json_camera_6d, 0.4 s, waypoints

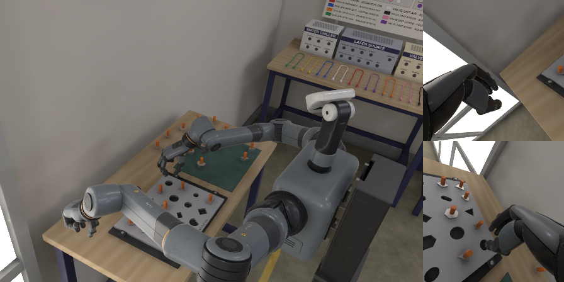R -156 119 1462, -14 82 55, -97 -1 -22, 22, tips 17 28 124, 25 66 125, 6 66 125, -13 40 65. L -357 248 1067, -11 81 58, 82 40 -41, 23, tips 17 -27 124, 25 -66 125, 6 -66 124, -13 -40 66. Base. Camera 1043, 10 -81 -58
{"right": {"position": [-0.156, 0.119, 1.462], "rotation": [0.176, 0.570, -0.803, -0.975, -0.011, -0.222], "gripper": 0.022, "thumb": [0.017, 0.028, 0.124], "index": [0.025, 0.066, 0.125], "middle": [0.006, 0.066, 0.125], "ring": [-0.013, 0.040, 0.065]}, "left": {"position": [-0.357, 0.248, 1.067], "rotation": [0.559, -0.432, 0.707, 0.822, 0.397, -0.408], "gripper": 0.023, "thumb": [0.017, -0.027, 0.124], "index": [0.025, -0.066, 0.125], "middle": [0.006, -0.066, 0.124], "ring": [-0.013, -0.040, 0.066]}, "base": [0.000, 0.000, 0.000]}

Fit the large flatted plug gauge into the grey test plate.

{"right": {"position": [-0.056, 0.051, 1.575], "rotation": [0.167, 0.591, -0.789, -0.980, 0.013, -0.198], "gripper": 0.022, "thumb": [0.017, 0.028, 0.124], "index": [0.026, 0.066, 0.125], "middle": [0.006, 0.066, 0.125], "ring": [-0.013, 0.040, 0.066]}, "left": {"position": [-0.357, 0.248, 1.068], "rotation": [0.559, -0.431, 0.708, 0.822, 0.397, -0.407], "gripper": 0.023, "thumb": [0.017, -0.027, 0.124], "index": [0.025, -0.066, 0.125], "middle": [0.006, -0.066, 0.124], "ring": [-0.013, -0.041, 0.066]}, "base": [0.000, 0.000, -0.001]}
